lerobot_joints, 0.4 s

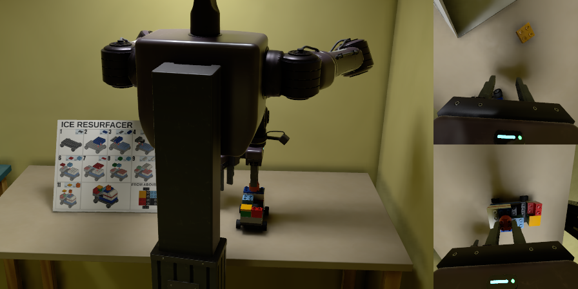R joints 90 29 -115 125 -69 -15 89, 306 -91 133, 0 0 -100, -100 -8 0, 25. L joints 89 10 -122 99 -58 -6 67, 380 16 77, 0 0 -100, 94 -35 0, 45. Torso joints 810. Base. Camera -1221 -322 852, 91 21 -36, 22 -97 0
{"right_j1.pos": 89.8, "right_j2.pos": 28.8, "right_j3.pos": -115.4, "right_j4.pos": 125.0, "right_j5.pos": -68.9, "right_j6.pos": -15.0, "right_j7.pos": 88.9, "right_grip.pos": 23, "left_j1.pos": 88.7, "left_j2.pos": 9.8, "left_j3.pos": -122.0, "left_j4.pos": 98.5, "left_j5.pos": -58.0, "left_j6.pos": -6.0, "left_j7.pos": 66.9, "left_grip.pos": 41, "t1.pos": 810.0, "forward.pos": 0.0, "left.pos": 0.0, "turn_left.pos": 0.0}

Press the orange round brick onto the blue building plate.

{"right_j1.pos": 89.5, "right_j2.pos": 28.7, "right_j3.pos": -115.5, "right_j4.pos": 124.8, "right_j5.pos": -68.7, "right_j6.pos": -14.9, "right_j7.pos": 88.7, "right_grip.pos": 0, "left_j1.pos": 88.7, "left_j2.pos": 9.8, "left_j3.pos": -122.0, "left_j4.pos": 98.6, "left_j5.pos": -58.0, "left_j6.pos": -6.0, "left_j7.pos": 66.9, "left_grip.pos": 41, "t1.pos": 810.2, "forward.pos": -0.1, "left.pos": 0.0, "turn_left.pos": 0.0}
